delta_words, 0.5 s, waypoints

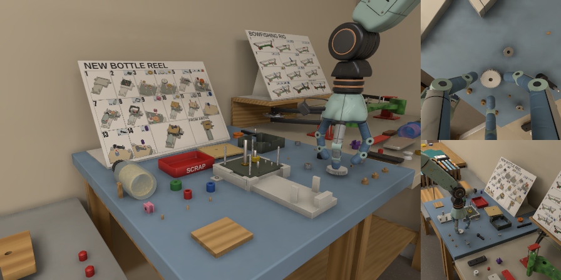R 293 204 580, 0 100 0, 55 0 84, 54, tips 0 -35 147, 30 18 146, -30 17 147. Base. Camera 243, 0 26 97, 100 1 0

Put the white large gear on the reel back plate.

R right 1 down 22 tipaway 0 close 1t500500500i500500500m500500500
